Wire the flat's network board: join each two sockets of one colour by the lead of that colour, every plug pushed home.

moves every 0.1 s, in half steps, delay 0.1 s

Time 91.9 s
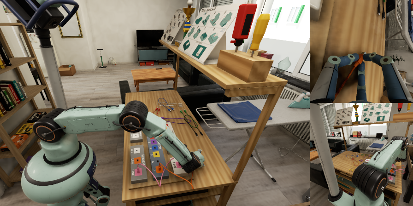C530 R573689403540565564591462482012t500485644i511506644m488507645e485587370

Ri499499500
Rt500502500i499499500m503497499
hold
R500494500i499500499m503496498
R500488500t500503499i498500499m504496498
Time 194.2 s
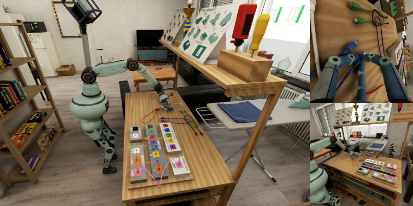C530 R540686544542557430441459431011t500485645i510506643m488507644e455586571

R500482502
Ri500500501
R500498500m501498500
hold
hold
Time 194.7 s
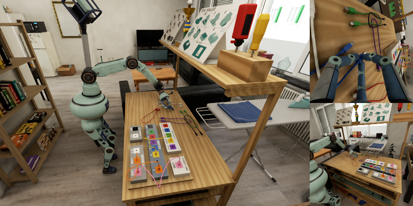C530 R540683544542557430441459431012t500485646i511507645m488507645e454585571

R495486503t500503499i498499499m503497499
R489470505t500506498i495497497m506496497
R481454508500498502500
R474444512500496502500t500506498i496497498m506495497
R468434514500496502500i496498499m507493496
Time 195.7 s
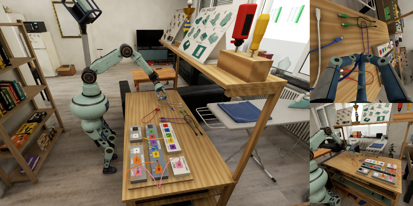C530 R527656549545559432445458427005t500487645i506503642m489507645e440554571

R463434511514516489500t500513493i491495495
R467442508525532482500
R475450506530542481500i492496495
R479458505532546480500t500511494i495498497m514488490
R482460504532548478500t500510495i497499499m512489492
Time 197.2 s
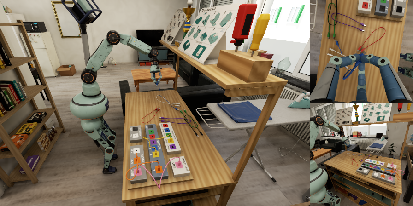C530 R509623553510592462407522528005t500487645i505504642m489507645e423532559

R490472500533552492500
R489472498534552494500i499500500m511487491
R491470498534550496500
R492472500533550499500t499510495i499501501
R490472500533550501500t499510495
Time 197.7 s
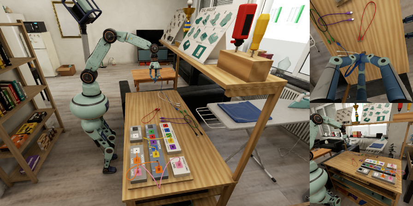C530 R506615554504599489433511573006t500487645i506504642m489507645e419529552

R492470500533550501500t499510495
R491470498535550502500t499510495i499499500
R491472498536550504500
R491472498535550508500
R491472498535548510500
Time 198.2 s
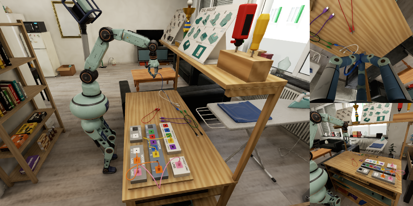C530 R504608555504598519475482595006t500487645i506505643m489507645e416527546

R491472498537548510500
R491472498538546512500t499510495i500499500m512487491
R492472500538546514500
R492472500538544514500t499511494
R492470500539544516500t499511494
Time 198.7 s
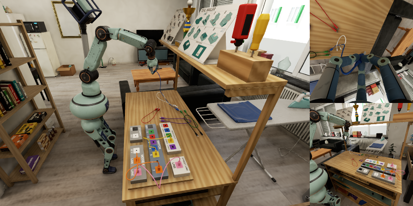C530 R502599555508587549520450584006t500487645i506504643m489507645e412525540

R493470497539542518500
R493470497541540519500
R494470499543540519500
R494468499543538519500
R492468500544536521500
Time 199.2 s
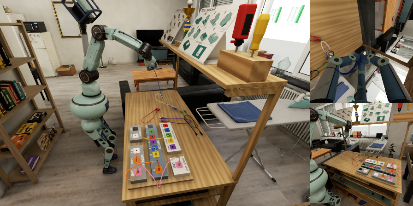C530 R500591556520565573557431545006t500487645i506504643m489507645e408523536

R494468499544534521500t499511494i501500500m512487490
R494464499546534522500
R494462499546534522500
R494460499548530520500
R494456499550528519500
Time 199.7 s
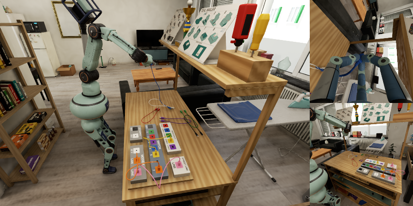C530 R499580556536536586578437494006t500487645i507505643m490507645e403521535

R496450501547526518500
R496448501542522513500t499511494i499499500m513486490
R498450500528514504500t499513493i497498499m514485488
R500456502511506495500t499514492i495497497m516484486
R500466502501502494500t499515492i494496497m517483486
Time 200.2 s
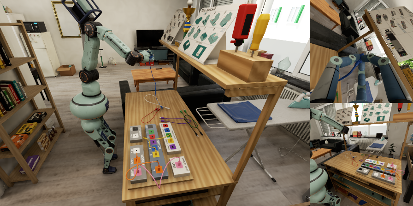C530 R498566556550510586579454459006t500487645i507504644m490507645e397518537

R500476500499500494500t499515492
R500486500499500494500t499515492i495497497
R500494500
hold
hold
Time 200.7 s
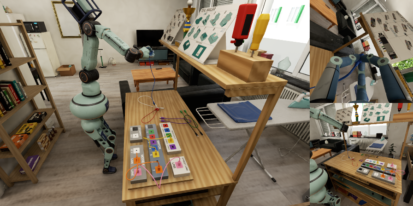C530 R498561556551508586577451459005t500487645i506504643m490507645e395517537

hold
hold
hold
Rt499515492i496498498m516483486
hold
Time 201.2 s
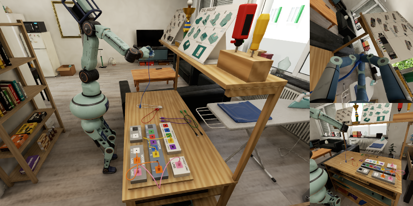C530 R498561556551508586577451459005t500487645i506504643m490507645e395517537

hold
hold
hold
hold
hold
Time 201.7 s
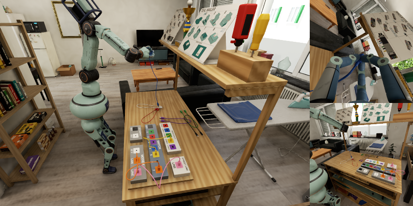C530 R498561556551508586577451459005t500487645i506504643m490507645e395517537

hold
hold
Rt499515492i497498499
hold
Rt499515491
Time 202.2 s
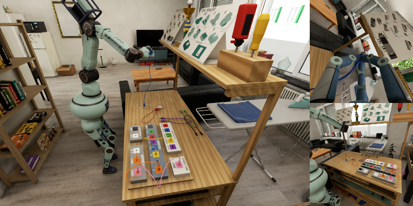C530 R498561556551508586577451459005t500487645i506504644m490507645e395517537

Rt499515491
Rt499515491
Rt499514492m515483486
Rt499514492
Rt499514492
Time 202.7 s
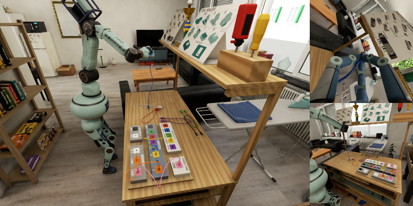C530 R498561556551508586577451459005t500488645i506504644m490507645e395517537

Rt499515492
Rt499515492
Rt499514492i498498499
Rt499515491m515482486
Rt499515492
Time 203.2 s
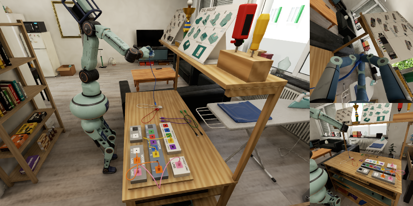C530 R498561556551508586577451459005t500487645i506504644m490507645e395517537

Rt499515492
Rt499515492
Rt499515492
Rt499515492i498499499
Rt499515492
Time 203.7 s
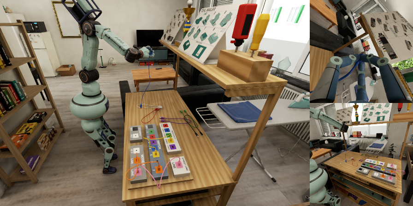C530 R498561556551508586577451459005t500487645i506504644m489507645e395517537

Rt499515492
Rt499515492
Rt499515492
Rt499515491i499499499
Rt499515491
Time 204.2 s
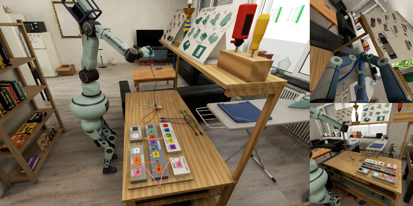C530 R498561556551508586577451459005t500487645i506504644m489506645e395517537

Rt499515491
Rt499515491
Rt499515491
Rt499515491
Rt499515492
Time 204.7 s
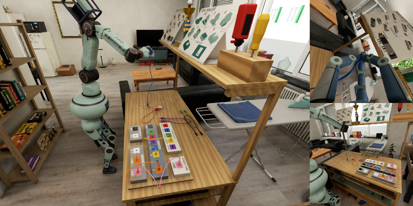C530 R498561556551508586577451459006t500487645i506504644m489507645e395517537

Rt499515492
Rt499515492
Rt499515491
Rt499515491
Rt499515491
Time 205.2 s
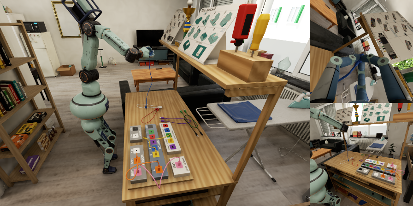C530 R498561556551508586577451459006t500487645i506504644m490507645e395517537

Rt499515491
Rt499515492
Rt499515492
Rt499515492
Rt499515491
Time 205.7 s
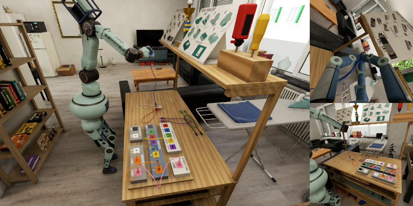C530 R498561556551508586577451459006t500487645i506504644m490507645e395517537

Rt499515491
Rt499515491
Rt499515491
Rt499515492
Rt499515492
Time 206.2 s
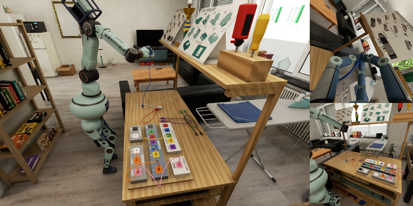C530 R498561556551508586577451459006t500487645i506504644m490507645e395517537

Rt499515492
Rt499515491
Rt499515491
Rt499515491
Rt499515491
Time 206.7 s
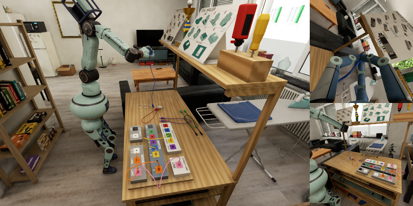C530 R498561556551508586577451459006t500487645i506504644m490507645e395517537

Rt499515492
Rt499515492
Rt499515492
Rt499515491
Rt499515491
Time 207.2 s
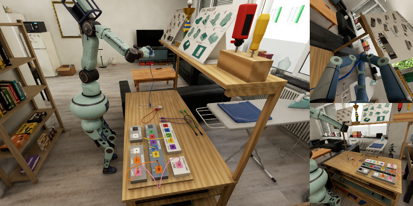C530 R498561556551508586577451459006t500487645i506504644m490507645e395517537

Rt499515491
Rt499515492
Rt499515492
Rt499515492
Rt498515491
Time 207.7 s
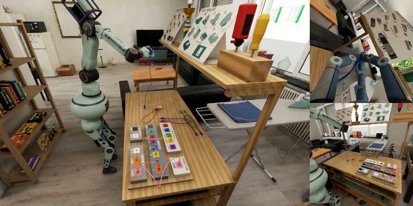C530 R498561556551508586577451459006t500487645i506504644m490507645e395517537

Rt498515491
Rt498515491
Rt498515492
R500498502t498515492
R499500515t498515492
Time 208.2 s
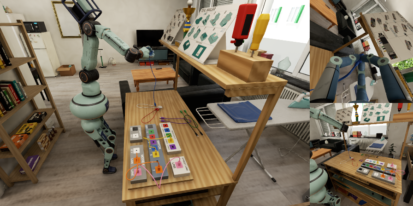C530 R498561556551508586577451459006t500487645i506504644m490507645e395517537

R495500532t498515491
R494500553t498515491
R493502567t498515491
R496506579500500498500t499513493i499499500m514484488
R500506586501500498500t499510495i501500500m511487491
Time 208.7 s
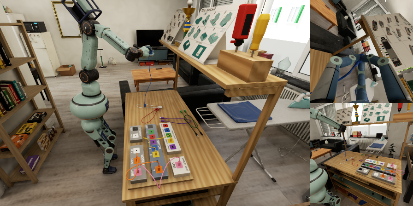C530 R497561569551508586577450459006t500487645i506504644m490507645e391516542

R507512591t499510495
R516516589504502499500t499513493i498498499m514485489
R534526576505502497500t499515492i496497498m516484487
R551534560505504497500t499516491i495497497m516483486
R569538539503506497500t499515491
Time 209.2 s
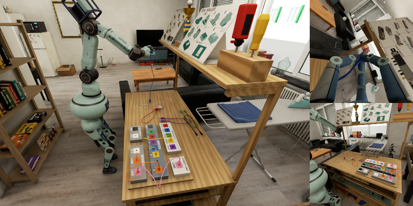C530 R502566592552504585575450457006t500487645i506504644m490507645e397518546

R580538525503506497500t499515492m516484487
R586536515504504499500t499514492m515484487
R589534510504504499500t499514492
R588530506501506498500t499515492i496498498
R581526504t499515492m516483487
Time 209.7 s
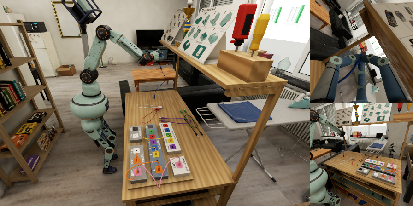C530 R526576599556501583572450452005t500487645i506504643m490507645e418528547

R568520501500504500500t499515492i497498498
R557514499t499515492m515484487
R543510498502504500500t499514492i499499499m514484488
R531508499t499510495i502501501m510487492
R516504500t499510495m511487491
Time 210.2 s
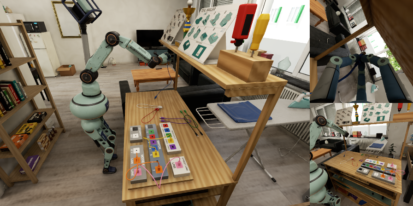C530 R540580599558500582571450450006t500487645i506504643m489507645e428536548

R508500500t499511494
Rt499511494
hold
hold
hold
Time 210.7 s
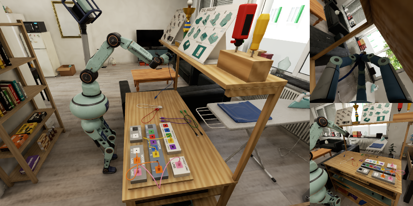C530 R541580599558500582571450450007t500487645i508505644m490507645e429536548

hold
hold
B500499500
B500496500
B500491500
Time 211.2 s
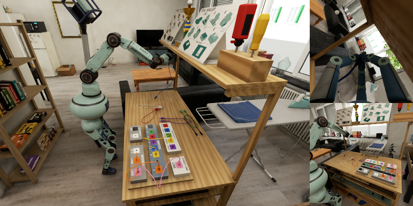C530 R541580599558500582571450450007t500487645i508505644m490507645e429536547

B500486500
R501500496 B500481500
B500477500
B500473500
B500470500
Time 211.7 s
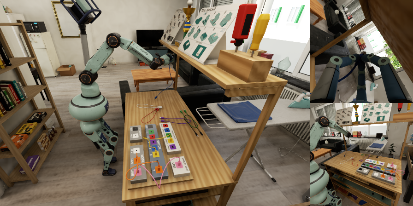C530 R543580590558500581571450450007t500487645i508505644m490507645e431536537

B499468500
B499466501
B500464501
B500463500
B500463500
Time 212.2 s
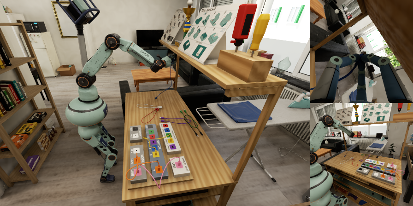C530 R545580571558500582571450450007t500487645i508505644m490507645e433536518

B500464500
B500465500
B500467500
B499469500
B499472500
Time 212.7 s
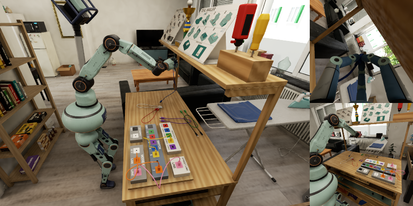C530 R549580552558500582571450450007t500487645i508505644m490507645e436536500

B500476500
B500480500
B500485500
B500489501
B500494501
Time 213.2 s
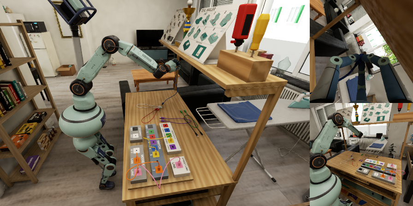C530 R550580541558500582571450450007t500487645i508505644m490507645e438536490

hold
hold
hold
hold
hold
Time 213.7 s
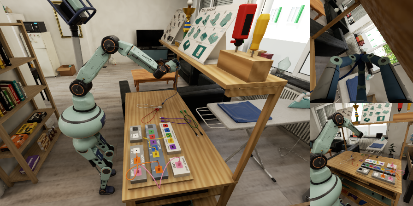C530 R550580541558500582571450450007t500487645i508505644m490507645e438536489

hold
hold
hold
hold
R498516492501502504500
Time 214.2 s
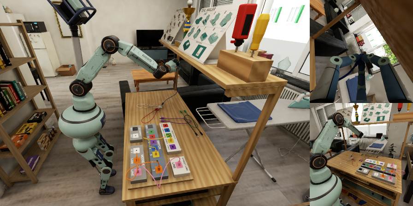C530 R550580541558500582571450450007t500487645i508505644m490507645e438536489

R498534482500504508500
R498550472498504511500
R493560463499506513500
R491568453500508516500
R490570447500508518500
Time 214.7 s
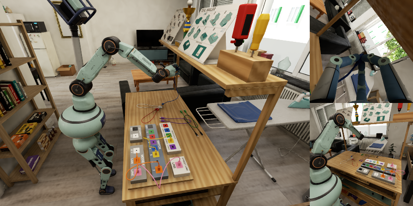C530 R549592534561506579573457447007t500487645i508505644m490507645e440538486

R488570441503508522500
R485568438506508527500
R485560438511504540500
R486554442516500552500
R489546443519500557500t499511494i499500500
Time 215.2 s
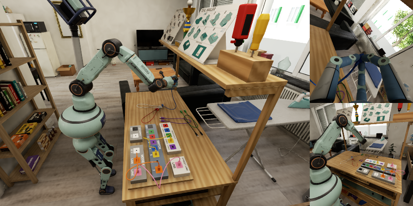C530 R546611517562519577579483441007t500487645i508505644m490507645e442541479

R490540447517502558500t499511494
R491536451515502556500t499511494
R489532453513504556500t499511494m511486491
R490530457511506557500
R490528457507510558500
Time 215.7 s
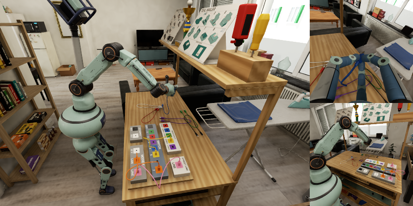C530 R542622503549537579573533440007t500487645i507505644m490507645e445545472

R490526457503512557500
R490526457501514557500
R490526459501516555500
R490526459497520556500
R490526459492524555500
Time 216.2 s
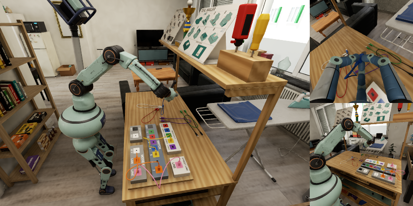C530 R539630491534557575538565434007t500487645i507505644m490507645e447549468

R491526461490526554500t499512493i499499499m512486490
R491524461489528552500t499511494i499500500m511486491
R490526459487532550500t499511494
R489528460484534547500t499511494
R489528460482536545500t499512494i499499499m512486490
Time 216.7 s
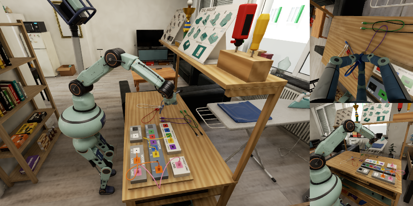C530 R536638479518579559481561423007t500487645i507505644m490507645e449552467

R488530458479538544500t499513493i496498498m513485489
R488534456479540542500t499515492i494497497m515484488
R488540456477542540500t499513493i497498498m513485489
R489546453476542536500t499515492i495497497m515484487
R488554456480534529500t499515491i494497496m516483486
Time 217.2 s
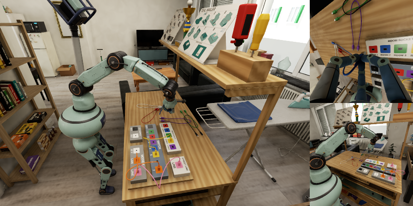C530 R532649466503593537435530431006t500487645i506504644m490507645e453558467

R489560460487526524500t499515491
R491558469493516516500t499513493i498499499m512485490
R493550479498508509500t499510495i502501501m509487492
R495538489t499510495m510487492
R499528496500500502500t499511494m511486491
